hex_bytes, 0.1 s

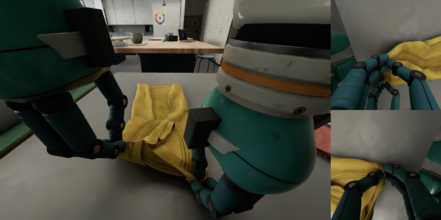R 57 180 73, -5 100 3, 20 4 -98, 0, tips 0 -12 145, 12 2 146, -12 1 146. L -74 122 98, 5 100 5, 18 -6 98, 0, tips 0 9 145, 12 -2 146, -12 0 147. Base. Head 0 35. Camera 198, 0 57 82, 100 0 0

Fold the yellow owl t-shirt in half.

7FF7FA7E7800800800FFF800800800800800800800800800800800800800800800FFF800800800800800800800800800800800800800800
